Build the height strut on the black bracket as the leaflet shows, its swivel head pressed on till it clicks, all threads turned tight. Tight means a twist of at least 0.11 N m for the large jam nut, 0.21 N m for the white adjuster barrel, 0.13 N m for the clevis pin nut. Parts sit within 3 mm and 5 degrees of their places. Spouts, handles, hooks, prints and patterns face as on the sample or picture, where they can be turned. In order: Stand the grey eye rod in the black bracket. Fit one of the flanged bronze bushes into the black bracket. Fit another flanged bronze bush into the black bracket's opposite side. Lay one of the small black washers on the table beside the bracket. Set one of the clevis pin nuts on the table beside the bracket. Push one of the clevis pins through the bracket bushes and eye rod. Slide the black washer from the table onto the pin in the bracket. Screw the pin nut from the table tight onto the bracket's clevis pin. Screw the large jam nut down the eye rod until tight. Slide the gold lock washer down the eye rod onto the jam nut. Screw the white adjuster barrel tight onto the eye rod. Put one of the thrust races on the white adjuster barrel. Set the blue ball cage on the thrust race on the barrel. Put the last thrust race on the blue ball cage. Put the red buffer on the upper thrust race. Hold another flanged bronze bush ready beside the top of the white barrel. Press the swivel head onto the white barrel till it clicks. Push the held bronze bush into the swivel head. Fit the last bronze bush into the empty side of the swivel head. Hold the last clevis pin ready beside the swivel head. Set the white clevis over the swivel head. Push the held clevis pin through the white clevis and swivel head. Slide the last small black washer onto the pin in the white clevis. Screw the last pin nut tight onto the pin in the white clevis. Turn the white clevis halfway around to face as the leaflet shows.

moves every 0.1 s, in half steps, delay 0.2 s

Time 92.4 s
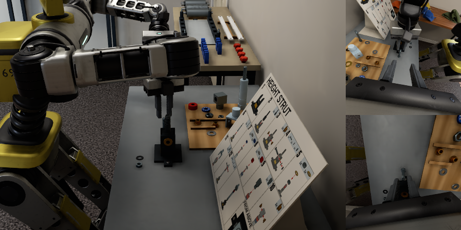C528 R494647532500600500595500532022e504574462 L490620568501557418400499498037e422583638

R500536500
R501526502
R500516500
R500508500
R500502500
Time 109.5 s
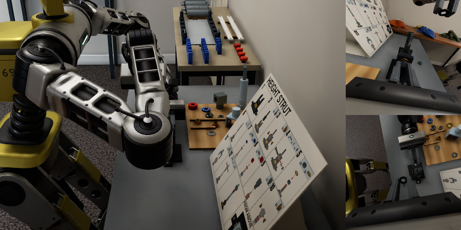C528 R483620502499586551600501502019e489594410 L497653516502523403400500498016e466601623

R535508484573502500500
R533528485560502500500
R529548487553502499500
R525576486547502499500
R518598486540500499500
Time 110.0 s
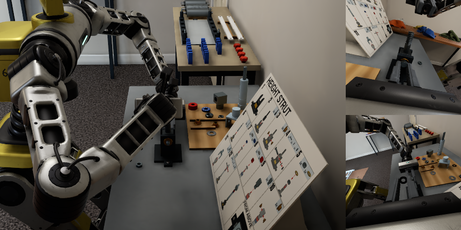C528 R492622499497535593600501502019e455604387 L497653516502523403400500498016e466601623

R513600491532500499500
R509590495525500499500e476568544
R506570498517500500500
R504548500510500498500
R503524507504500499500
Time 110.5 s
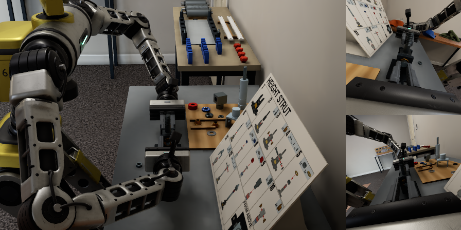C528 R497645496498505600600500502019e444625396 L497653516502523403400500498016e466601623

R500506511
R501500508500500500500
R501500502
hold
hold
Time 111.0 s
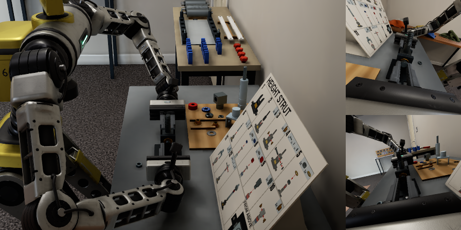C528 R497651498498500600600500502019e443630401 L497653516502523403400500498016e466601623

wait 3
R500500504
R499500509
R500500511
R500500511
R500500511
R499500509
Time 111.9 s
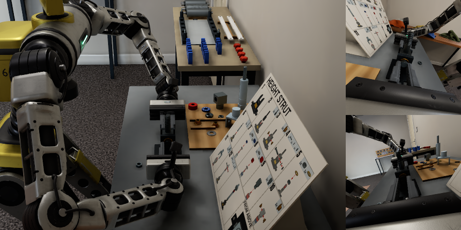C528 R497651499498500600600500502019e443631401 L497653516502523403400500498016e466601623

hold
hold
hold
R501500504
R500500506
R500502506
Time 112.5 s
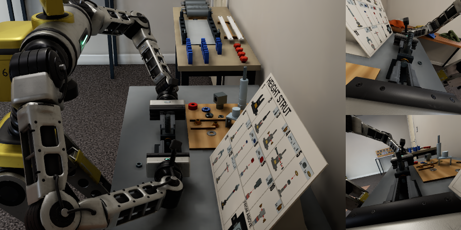C528 R497651501498500600600500502019e444632402 L497653516502523403400500498016e466601623

R500500506
hold
hold
R501500502500500500510
R501500502500500500509
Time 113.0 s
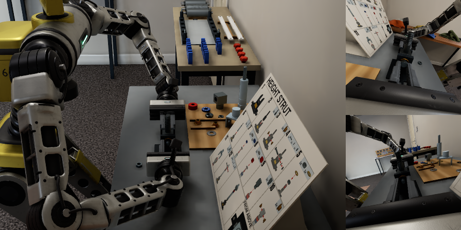C528 R497652502498500600600500502019e444632403 L497653516502523403400500498016e466601623

hold
hold
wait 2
R500500489
R499498481
R498494477498500501500
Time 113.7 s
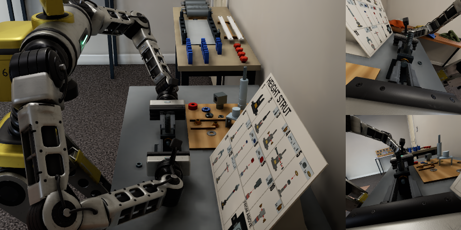C528 R497651502498500600600500502028e445632403 L497653516502523403400500498016e466601623

R497484480492500501500
R491466488483500500500
R487450494472500500500
R482446498460498501500
R477450500449498500500
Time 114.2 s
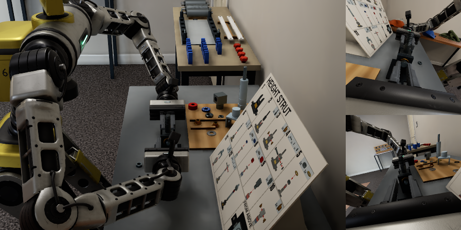C528 R496646498498510599600500502028e444626397 L497653516502523403400500498016e466601623

R474468499444500500500
R473486497444500500500
R473498497441500501500
R468508495430502501500
R467518491421502500500
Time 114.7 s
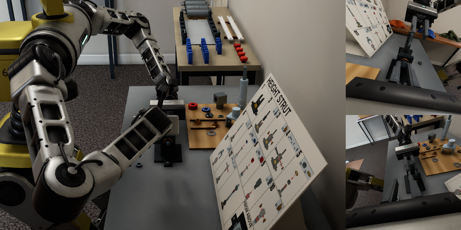C528 R490637498498552586600500503028e456605388 L497653516502523403400500498016e466601623

R470526488418504499500
R473534485425504499500
R475546486435502499500
R479552489446500499500
R484548491461500500500
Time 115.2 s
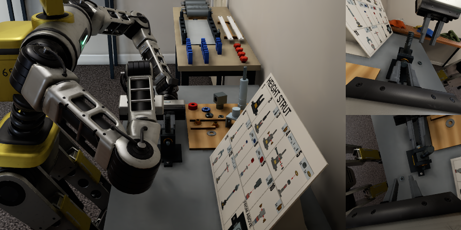C528 R480643495500597526600500500028e483606408 L497653516502523403400500498016e466601623

R489542494477500500500
R494532496489500500500
R498522501
R500510500
hold
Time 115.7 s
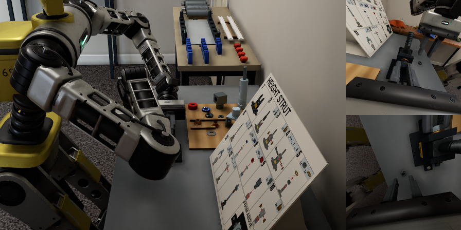C528 R477655494500600500600500500028e491610424 L497653516502523403400500498016e466601623

hold
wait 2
R500506500500502500500
R500514500500504500500
R500526500500506500500
R500536500500506500500
